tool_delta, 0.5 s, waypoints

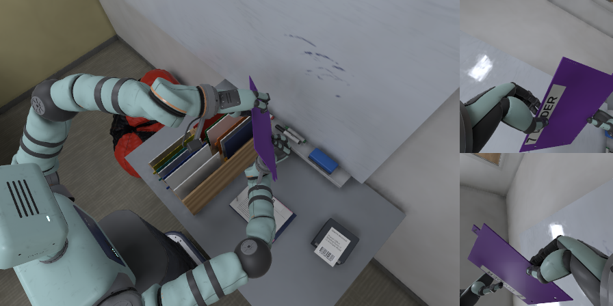R 63 624 345, -33 -94 6, 94 -32 13, 0, tips 13 32 104, 18 40 105, 4 42 104. L 19 500 354, 39 86 33, -90 44 -8, 15, tips 12 -26 104, 18 -53 105, 4 -53 105. Base. Camera 1872, -7 89 45, 100 8 0

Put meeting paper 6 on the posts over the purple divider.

R505482471479502508500t504529485i497480489m500491495 L488538481502503508501t500500500i500500500m500501500 B500500500
